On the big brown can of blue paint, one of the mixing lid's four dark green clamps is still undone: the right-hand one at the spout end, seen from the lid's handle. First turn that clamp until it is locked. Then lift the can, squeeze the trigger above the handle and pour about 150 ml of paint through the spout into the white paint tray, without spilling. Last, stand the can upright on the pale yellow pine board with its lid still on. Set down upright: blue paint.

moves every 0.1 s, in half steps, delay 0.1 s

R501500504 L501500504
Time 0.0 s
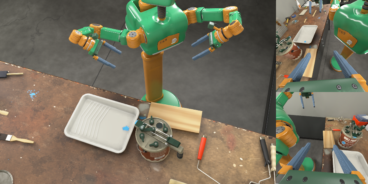C559 R451791471581553476469503405080e419790521 L546787473425567499507508599080e597770518

R501494504 L501494504
R501480504e500482500 L501480504e500482500
R501462502e500464500 L501464502e500464500
R501450504e500452500 L501452504e500452500
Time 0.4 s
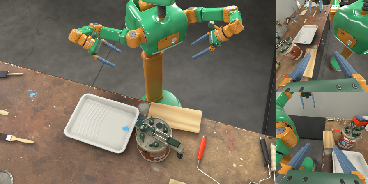C559 R451787471581553476469503405080e419786521 L546783473426567499506508599080e597766518

R501448504e499450498 L501448504e497450499
R503452503e499454498 L501450504e497454499
R503460503e501460502 L501460504e501458502
R501476504e501472504 L503478503e505472503
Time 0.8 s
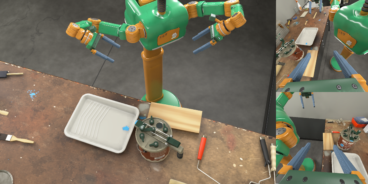C559 R451778471581554476469503405080e418778521 L546774473426567499507508599080e597759518

hold
hold
L501500502
hold
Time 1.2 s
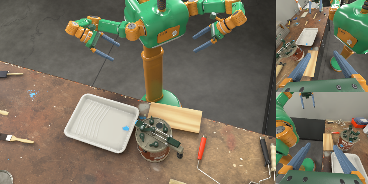C559 R451776471581553476469503405080e419775521 L546772473426567499507508599080e597755518

hold
R504500499498498501500
R507500496496496501496
R511504490492494501500
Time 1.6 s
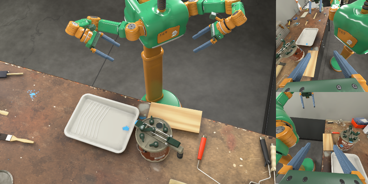C559 R451776470581553476470503405080e419775521 L546772473426567499507508599080e597755518

R516506484486490502495
R522508476482486504500
R527510468478484505500
R531514460477482505500
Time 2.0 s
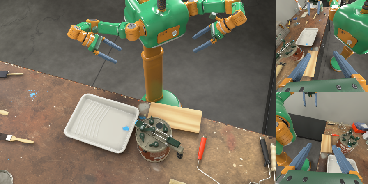C559 R455778466582553478478493403074e418776518 L546772473426567499506508599080e597755518

R536516457472478505496
R538516454470476505500
R537516452468476506500
R537516452468476506500
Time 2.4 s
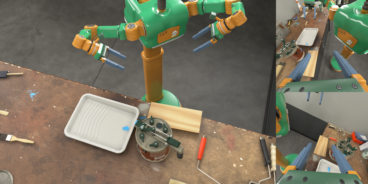C559 R462781456583552481495473404070e416779509 L546772473426567499506508599080e597755518

R539516452468476506496
R538516454468476506500
R537518452468476506497
R537518452468476506500
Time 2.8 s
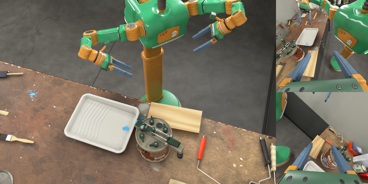C559 R469784445584552485513453413063e416779499 L546772473426567499506508599080e597755518

R535518453468478506500
R535518457471478509500
R531518460473478513495
R528520464474480517500
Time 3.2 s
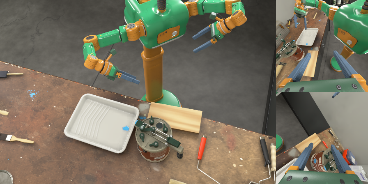C559 R477789434583555489533437430058e419777486 L546772473426567499506508599080e597755518

R526520469477482520500
R522520472478484524500
R519520475480484530495
R516522478481486531500
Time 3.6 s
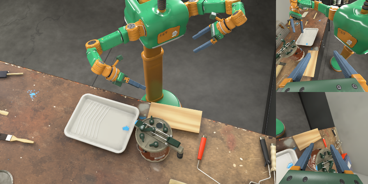C559 R481793428576565490549434444053e423775479 L546772473426567499506508599080e597755519

R517522480483486531500
R515520481483486533500
R514520479483488533495
R514520479481488533500
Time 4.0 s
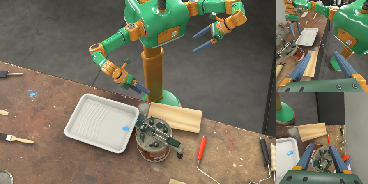C559 R484797423560580489569442457048e428773470 L546772473426567499506508599080e597755519

R515520481481486533500
R514518479481486533500
R514518479483486533495e534482474
R514518479483486533500
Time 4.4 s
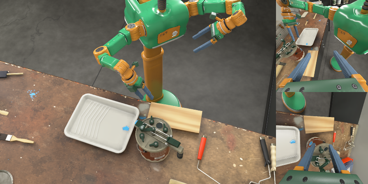C559 R487802417540590484585457471043e435771464 L546772473426567499506508599080e597755519

R514516479483486531500
R514516479483486531500
R512516479481486533500
R512514479483488531500
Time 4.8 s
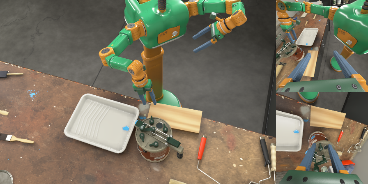C559 R490805412520595476596476484043e442768459 L546772473426567499506508599080e597755519

R511512482486488528497
R510512484487490523500
R508510487489492518500
R506506492492494513500
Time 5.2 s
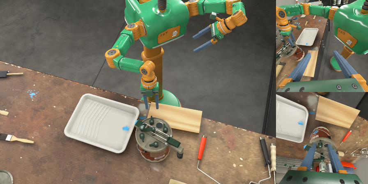C559 R492808407504595468600494493040e450767455 L546772473426567499506508599080e598755519

R503502495495494510500
R501502497496496506500
R501500502
hold
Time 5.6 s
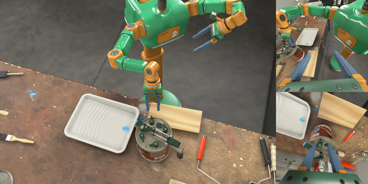C559 R492809406499593464600500497040e453766454 L546772473426567499507508599080e598755519

hold
hold
hold
hold
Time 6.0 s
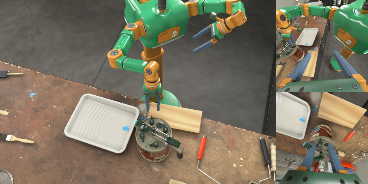C559 R492809406499593464600500496040e452766454 L546772473425567499507508599080e598755519

R500500506
hold
hold
hold
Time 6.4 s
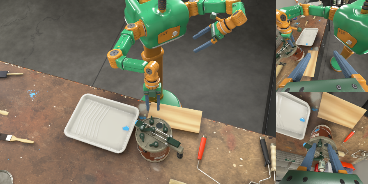C559 R492809406499593464600500496040e452766454 L546772473425567499507508599080e598755519

R495514497500500500492
R491530492500498500486
R489542487
R489546487500498500487
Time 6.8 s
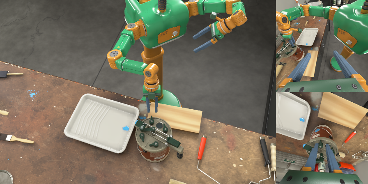C559 R491814404499593464600500497026e451769454 L546772473425567499506508599080e598755519

R494542487
R497534490500498500488
R501520496
R498524494500502500500
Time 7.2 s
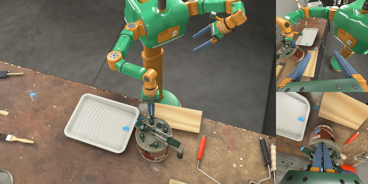C559 R490819403500593463600500498000e451771454 L546772474425567499507509599080e598755519

R499522492502506499500
R499522492504510499500
R501522491507520496500
R503522491508532491500
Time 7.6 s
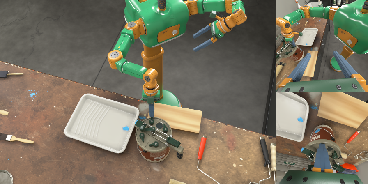C559 R491819403499593463600499493000e452771454 L546772474425567499506509599080e597755518

R505522490508538491500
R505522490508538491500
R505522488507538489500
R503522489505538490500
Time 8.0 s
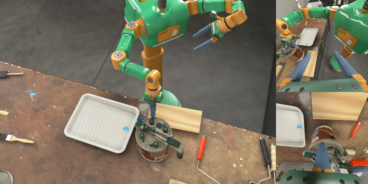C559 R492819403496594467594493468000e456771452 L547772474425567499506509599080e597755518

R503522489505538490500
R502522487505538490500
R500522487503538491500
R500522487503540491500
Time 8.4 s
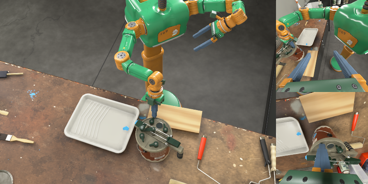C559 R494819402495595471582487444000e459771451 L547772474425567499506509599080e597755518

R499522485503540491500
R499522485504540492500
R498524486502540493500
R497526484502540493500
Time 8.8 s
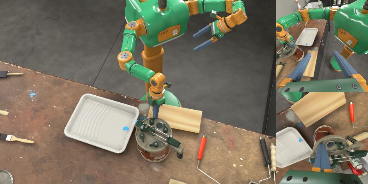C559 R495819401493596473559483421000e464771451 L547772474425567499506509599080e597755518

R495528485502538493500
R495530485502538493500
R494532483503538495500
R494534483503538497500
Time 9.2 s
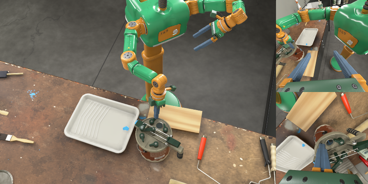C559 R496819400491596475539480410000e467771450 L547772475425567499506509599080e597755518

R492536482503538497500 L498502486
R496508489502492499500
R496508487503492501500 L495504485
R496508487500502500500
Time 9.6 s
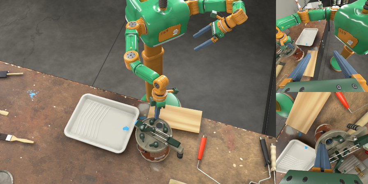C559 R496819399491597477529480407000e470770450 L546772473425567499507508599080e597755518

hold
hold
hold
R494506502
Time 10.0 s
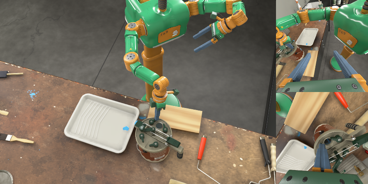C559 R496819398490597477526480406000e470770450 L547772473425567499506508599080e597755518

R496504501 L496500499
R496502501
R496500501
R494498502502498499520
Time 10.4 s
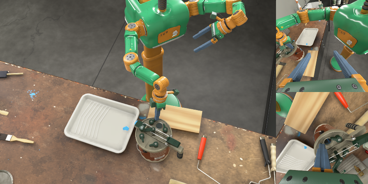C559 R496819398490597477526480406000e470770450 L547772473425567499506508599080e597755519

R490494503505492496500
R489492506505486496500
R492496507504480499500
R496506508501482502500
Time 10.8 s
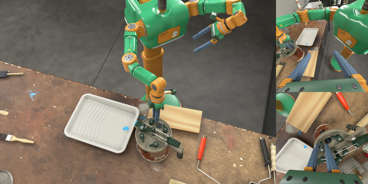C559 R495818398493598479533482407020e469770450 L546772472425567500507508599080e598755519

R497518505
R498524501500496500500
R499522498
R498514501
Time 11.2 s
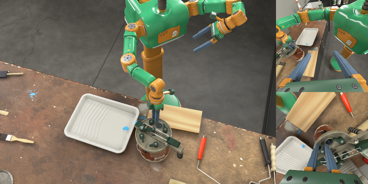C559 R494821398494598479539483410020e467771450 L546772473425567499506508599080e598755519

R499506503
hold
R499500504
hold
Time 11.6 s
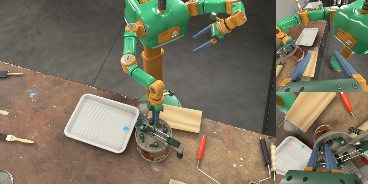C559 R494823397494598479539483410020e467772450 L546772473425567499507508599080e598755519

R499500504500500500480
hold
hold
hold
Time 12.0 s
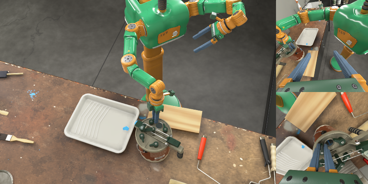C559 R494823397494598480540484410012e468772450 L547772472425567499507508599080e598755519

R499502503497504499500
R500504500497516497500
R500508500498526494500
R499510498498532494500
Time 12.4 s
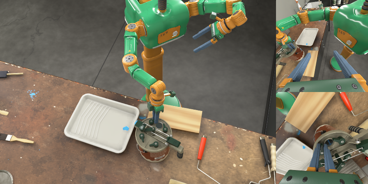C559 R495823397493598480533484407012e469772450 L546772473425567499507508599080e598755519

R499512496498534494500
R498514494497534497500
R500514494497536497500
R499514492497534499500
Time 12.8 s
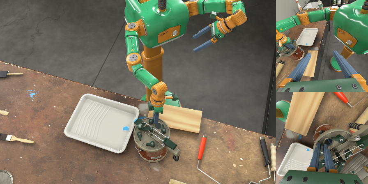C559 R494823397490598482511483402012e474772450 L546772473425567499507508599080e598755519

R501514491497528499500
hold
R501510496497502497500
R501504496497486497500
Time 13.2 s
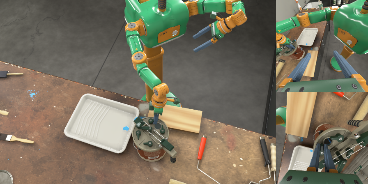C559 R494823396488598484498483401012e479771451 L546772473425567499506508599080e597755518

R501500497497478499510
R501500497497484499505
hold
hold
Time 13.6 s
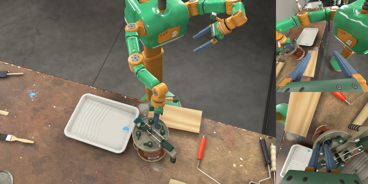C559 R495823396490598483508484402018e476772450 L546772473425567499506508599080e597755519

R499494504
R500482506
R501468508498500501519
R502456512
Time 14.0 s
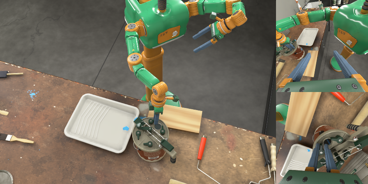C559 R495820396490598482508483402017e475771450 L546772473425567499507508599080e598755519

R502458514
R501474510
hold
hold
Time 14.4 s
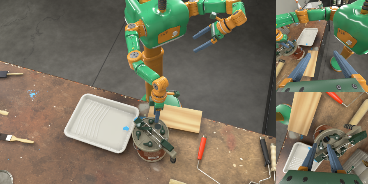C559 R496814397490598482508482402036e476767451 L546772473425567499507508599080e598755519

hold
hold
hold
hold
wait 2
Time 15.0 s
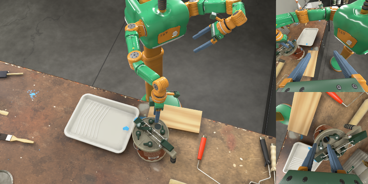C559 R496814397490598482508482402036e476767451 L546772473425567499507508599080e598755519

R498502507
hold
hold
hold
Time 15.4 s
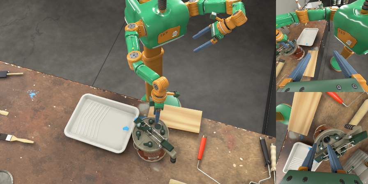C559 R496814397490598482508482402036e475767451 L546772473425567499507508599080e598755519

R493522504500492487485
R489542504500484479484
R488542502499486484500
R494530500
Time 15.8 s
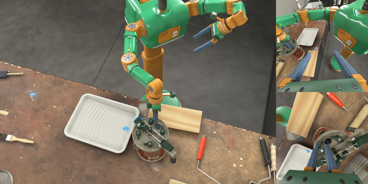C559 R494819397500598481513481403020e468770450 L547772473425567499506508599080e598755519

R501518502499498498500
R503510503
hold
hold
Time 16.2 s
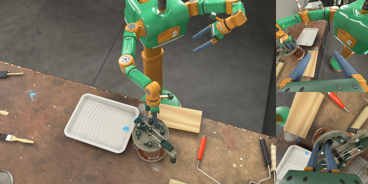C559 R494823397501598480514480403020e465773450 L546772473425567499507508599080e598755519

hold
R497500505500500500480
R499500504
hold
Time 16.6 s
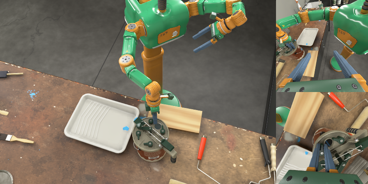C559 R494823397501598481514481403013e465773450 L546772473425567499506508599080e598755519

hold
R499504503
R498510501498504501500
R499514498498512501500
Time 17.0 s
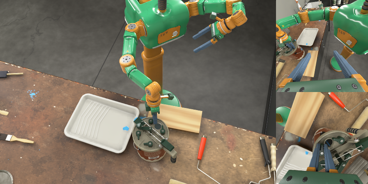C559 R494823397501598481514481403013e466773450 L546772473425567499507508599080e598755519

R499518496497522499500
R498520492497528499500
R497520490499534498500
R497520490499536498500
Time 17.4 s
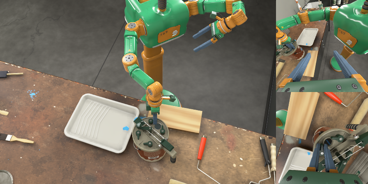C559 R494823396497598481497481402013e471772450 L547772474425567499506508599080e597755518

R497520490497534499500
R496520489497530499500
R496518489497526499500
R497518490497520499500
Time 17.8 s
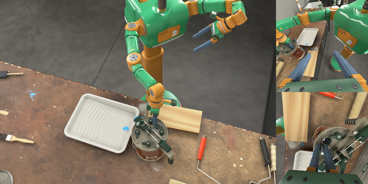C559 R494823395494598482478481404013e475772450 L547772474425567499506508599080e597755518

hold
hold
R495508497498498501500
R495500504500492500500
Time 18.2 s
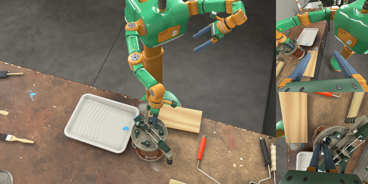C559 R494823395494598482476481405013e475772450 L547772473425567499506508599080e597755518

R495498504500492500500
R495496504498496501510
R495496504496498501505
hold
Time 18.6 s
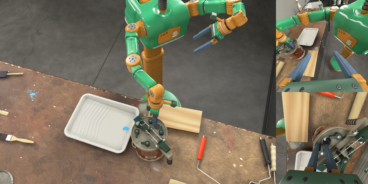C559 R494823395494599484479483404023e473772450 L547772472425567500506508599080e598755519

hold
hold
R501492504
R501480508499502498506
